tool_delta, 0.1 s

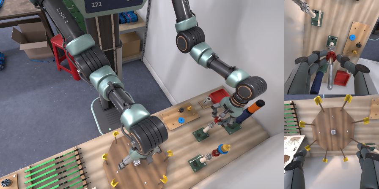R 47 595 134, 0 100 0, 90 0 45, 126, tips 0 -75 146, 12 74 147, -12 74 147. L 414 639 323, 1 100 -1, -60 1 80, 21, tips 0 20 145, 12 -18 146, -12 -18 147. Base. Camera 1633, 7 82 56, 100 -9 0

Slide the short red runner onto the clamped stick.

R500500500500500500500 L500500500500500500506t500503500i500496500m500496500 B500500500
